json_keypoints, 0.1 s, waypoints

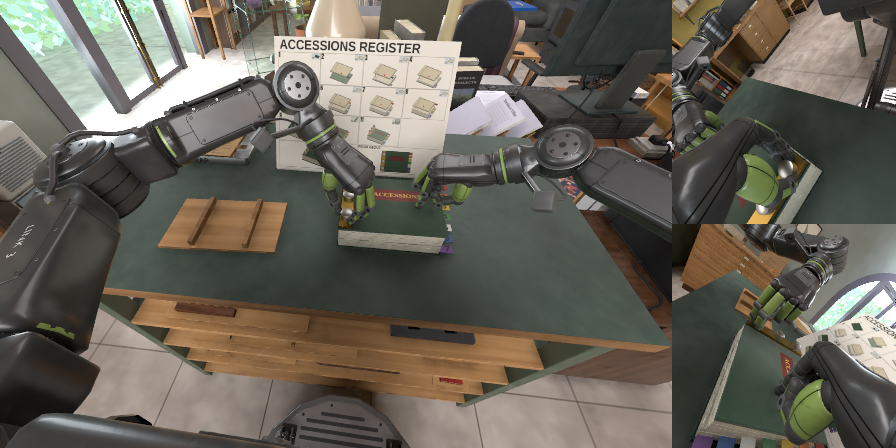R 496 -115 68, 7 35 -93, 19 91 36, 0, tips 21 44 80, 17 51 125, 6 44 75, -10 40 66, -20 34 61. L 445 31 79, -1 -1 -100, 43 90 -1, 16, tips 15 -31 124, 24 -61 125, 6 -63 126, -10 -43 56, -22 -42 51. Base. Head 7 49. Camera 98 9 442, 65 8 -75, 12 -99 0
{"right": {"points": [487.3, -157.2, 180.6, 494.2, -124.6, 64.9, 498.0, -106.3, 72.0], "thumb": [21.1, 44.1, 80.2], "index": [16.7, 50.6, 125.3], "middle": [6.0, 43.6, 74.6], "ring": [-10.3, 39.9, 65.9], "little": [-20.5, 34.3, 60.8]}, "left": {"points": [445.7, 32.3, 198.8, 452.5, 47.5, 78.6, 437.0, 15.0, 79.0], "thumb": [15.5, -31.0, 124.1], "index": [24.0, -60.7, 125.3], "middle": [6.3, -63.1, 125.7], "ring": [-10.4, -42.7, 55.8], "little": [-21.9, -41.6, 51.0]}, "base": [0.0, 0.0, 0.000], "head": [0.120, 0.852]}

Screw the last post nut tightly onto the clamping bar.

{"right": {"points": [486.5, -156.4, 170.9, 492.6, -125.5, 54.7, 496.7, -107.1, 61.5], "thumb": [21.0, 43.9, 79.9], "index": [17.3, 48.7, 124.6], "middle": [5.8, 43.1, 74.0], "ring": [-10.1, 40.1, 66.3], "little": [-20.2, 34.2, 60.8]}, "left": {"points": [445.6, 31.1, 199.9, 452.4, 48.7, 80.0, 438.7, 13.8, 79.9], "thumb": [15.5, -29.0, 124.1], "index": [24.0, -62.7, 125.3], "middle": [6.3, -65.1, 125.7], "ring": [-10.2, -42.5, 55.6], "little": [-21.4, -41.6, 51.3]}, "base": [0.0, 0.1, 0.000], "head": [0.117, 0.850]}
